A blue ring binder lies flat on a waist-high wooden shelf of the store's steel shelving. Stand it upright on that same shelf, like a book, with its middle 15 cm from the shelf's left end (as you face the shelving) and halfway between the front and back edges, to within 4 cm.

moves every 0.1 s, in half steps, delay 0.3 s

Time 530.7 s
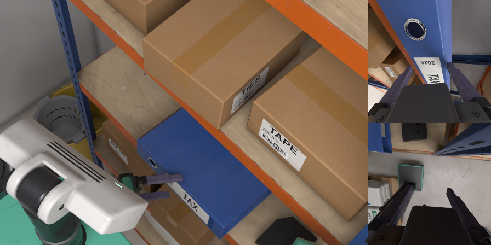C559 R552769311500600500567500426080e534721243 L502822390591532526531405509080e388776343

hold
L497514500502500496500
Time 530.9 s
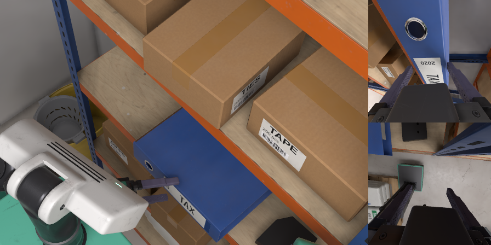C559 R552769311500600500567500426080e534721243 L501822389592529526528404508080e389775340

L504510502504500482500e529512475
L507506502505500476500e537516477
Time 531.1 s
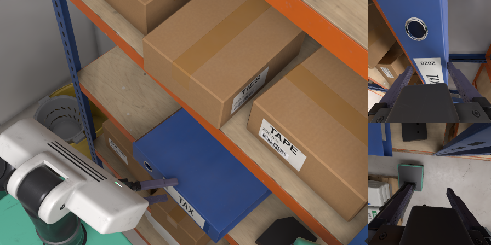C559 R552769311500600500567500426080e534721243 L501822389592529526528404508080e389775340

L507504502505500476500
L507500502505500481500
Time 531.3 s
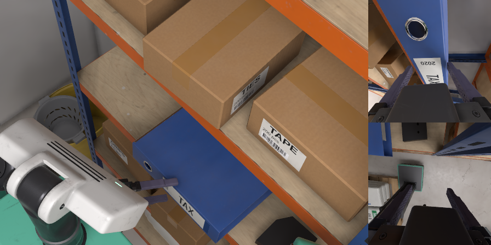C559 R552769311500600500567500426080e534721243 L502822389593524527523403507080e392776338

L506498505504500485500
L511498512
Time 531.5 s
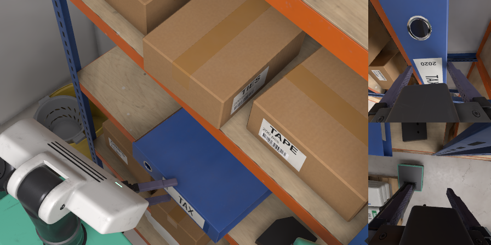C559 R552769311500600500567500426080e534721243 L502822389595513527513401505080e395778336

L518500517502500499460
L514500512500500500460
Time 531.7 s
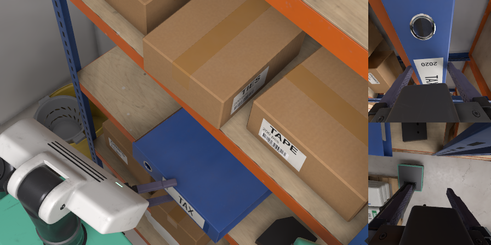C559 R552769311500600500567500426080e534721243 L503822389596506527505400503080e398780336

L505500506500500500460
L498500501500500500460
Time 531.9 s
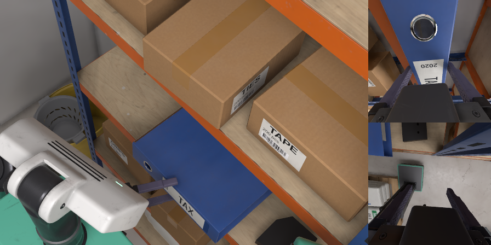C559 R552769311500600500567500426080e534721243 L505822391596503527503400503080e399781338

L498498501500500500490
L498498501500500500490
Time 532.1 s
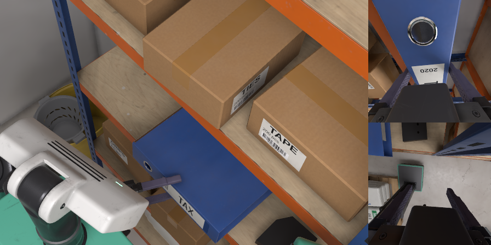C559 R552769311500600500567500426080e534721243 L506822392596503527503400502077e400782338

L498498501500500500490
hold
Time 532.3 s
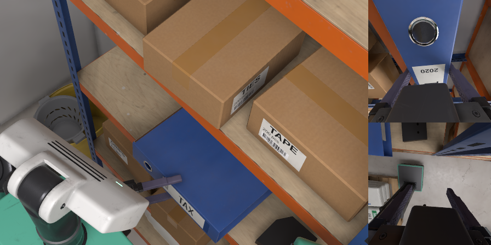C559 R552769311500600500567500426080e534721243 L507822392596503527503400502077e400782338

hold
L495486504495498496500
L490474510487498490500
L487456522477498480500
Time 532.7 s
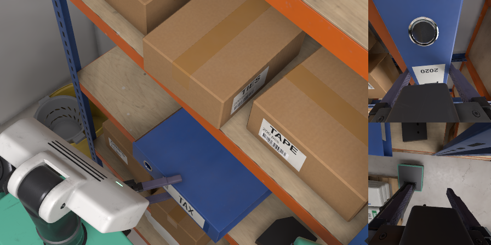C559 R552769311500600500567500426080e534721243 L507822392596503527503400502078e400782338

L485446536471498472500
L486442548470496470500
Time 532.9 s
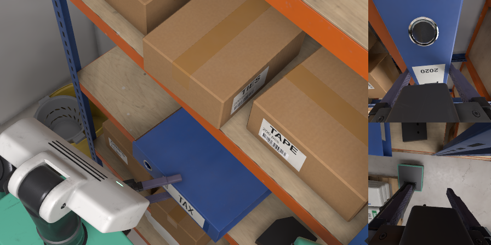C559 R552769311500600500567500426080e534721243 L506820393596503527502400505077e398781339

L487444555471496472500
L488448560473498471500
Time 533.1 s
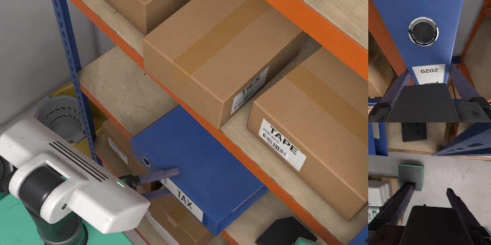C559 R552769311500600500567500426080e534721243 L505815396596498527494401515078e396781342

L488452564473498471500
L484454568473496471500e509514528
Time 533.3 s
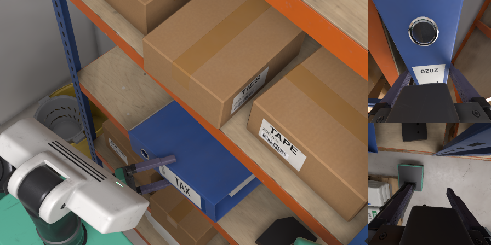C559 R552769311500600500567500426080e534721243 L504810402595492529485405526077e395782344

L480458570474496472500e511514527
L477460573474498472500e509512531
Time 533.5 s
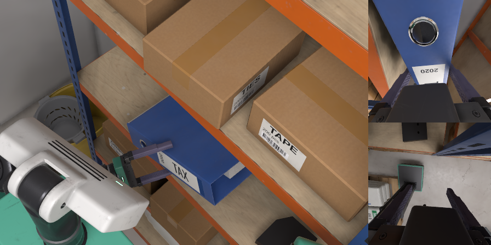C559 R552769311500600500567500426080e534721243 L503805409594487530476410535077e395783349

L476464574474498472500e510512533
L474466575474496472500e511510534
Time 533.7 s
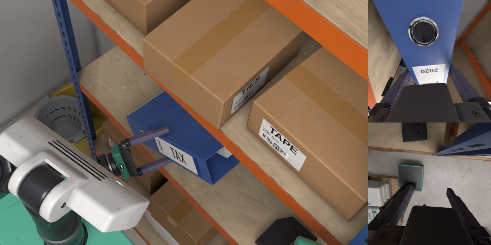C559 R552769311500600500567500426080e534721243 L501801416593481533467416544077e395784352

L472470576474496472500e511510534
L470472576474496472500e509506538
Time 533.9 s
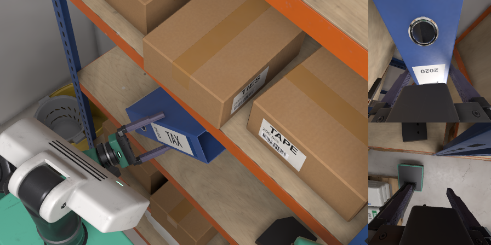C559 R552769311500600500567500426080e534721243 L499797424591476535460425552077e395785356

L468476574475498474500e501502547
L467478573475498474500e496496551
